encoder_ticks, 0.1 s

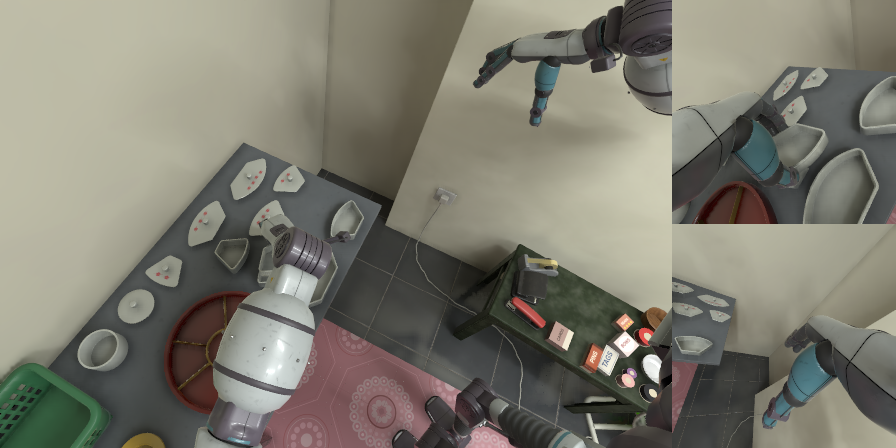R joints 92 68 -33 127 -107 100 -133, 597 -327 407, 0 0 -100, 100 0 0, 119, tips 21 -14 152, 30 130 154, 6 130 155. L joints 81 50 -62 115 39 -77 55, 725 176 94, 1 0 -100, -100 7 -1, 72, tips 22 -12 153, 33 -104 155, 9 -104 155. Torso joints 454. Base. Camera 396 352 898, 34 -35 -87, -64 -77 7
3094,2817,1671,3493,832,3184,539,119,21,-14,152,30,130,154,6,130,155,2964,2618,1346,3360,2497,1172,2678,72,22,-12,153,33,-104,155,9,-104,155,454,0,0,2048

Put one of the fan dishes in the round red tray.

3096,2817,1671,3493,832,3186,539,119,21,-14,152,30,130,154,6,130,155,2941,2730,1363,3391,2589,1285,2559,57,22,-29,152,33,-95,155,9,-95,153,453,0,0,2048
